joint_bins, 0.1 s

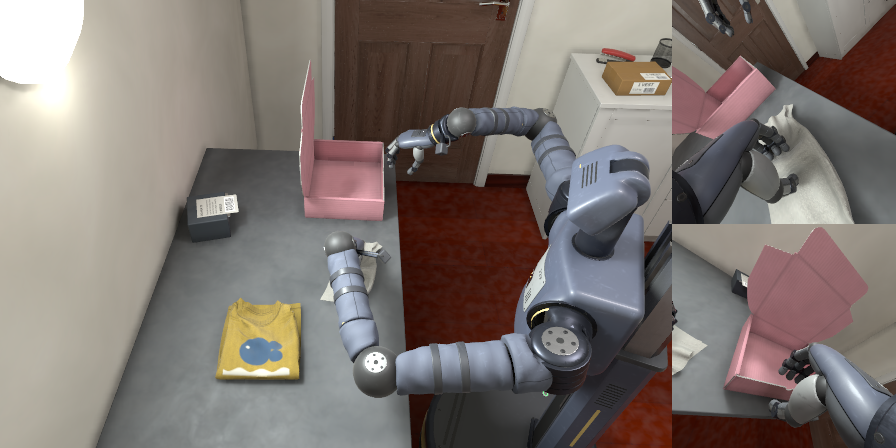R joints 91 71 -70 122 65 -78 52, 524 -287 965, 17 0 -98, 98 1 17, 39, tips 15 20 124, 21 74 125, 4 74 125, -13 75 122, -28 76 109. L joints 80 26 -80 85 97 -61 -28, 552 -4 814, 0 -1 -100, -14 99 -1, 37, tips 15 -22 123, 21 -72 125, 4 -75 125, -13 -73 122, -28 -75 109. Torso joints 534. Base. Camera 256 853 1879, 27 -66 -70, -92 -39 1

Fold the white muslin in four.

128 128 128 128 128 128 128 104 128 128 128 128 128 128 128 128 128 128 128 128 128 128 128 128 128 128 128 128 128 128 41 128 128 128 128 129 128 128 130 128 128 130 128 128 130 128 128 128 128 128
